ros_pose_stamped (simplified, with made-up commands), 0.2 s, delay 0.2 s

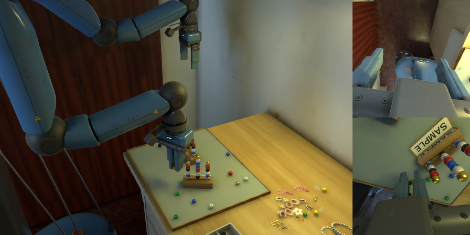R 411 -233 74, 0 0 -100, 55 -83 0, 11. L 645 204 197, 0 0 -100, 0 -100 0, 94. Base. Camera 141 -957 695, 30 80 -51, 93 -37 -3
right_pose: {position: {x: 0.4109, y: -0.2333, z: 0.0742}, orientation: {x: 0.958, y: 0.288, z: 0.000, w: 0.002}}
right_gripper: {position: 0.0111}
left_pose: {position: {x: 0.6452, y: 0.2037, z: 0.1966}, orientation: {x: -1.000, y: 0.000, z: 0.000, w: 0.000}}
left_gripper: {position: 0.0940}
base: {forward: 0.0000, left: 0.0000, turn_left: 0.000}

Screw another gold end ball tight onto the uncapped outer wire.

right_pose: {position: {x: 0.4520, y: -0.1973, z: 0.0984}, orientation: {x: 0.905, y: 0.426, z: 0.002, w: 0.000}}
right_gripper: {position: 0.0083}
left_pose: {position: {x: 0.6452, y: 0.2038, z: 0.1965}, orientation: {x: -1.000, y: 0.000, z: 0.000, w: 0.000}}
base: {forward: -0.0001, left: 0.0000, turn_left: 0.000}
